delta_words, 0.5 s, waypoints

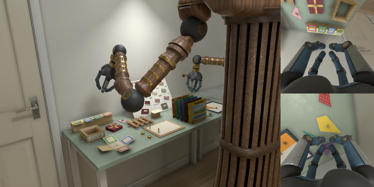R 455 531 1966, -7 98 20, 57 -12 81, 24, tips 0 -22 178, 21 0 179, 0 21 178, -21 0 179. L -257 347 1416, -46 85 27, 0 31 -95, 24, tips 0 22 179, 22 0 179, 0 -22 179, -21 0 179. Camera 646, -1 27 96, 100 5 0

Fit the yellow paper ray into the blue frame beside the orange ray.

R left 18 up 18 away 44 tipnear 11 cw 4 tipright 3 open 1t500500500i500500500m500500500r500500500 L near 1 tipaway 0 open 1t500500501i500500500m500500501r500500500
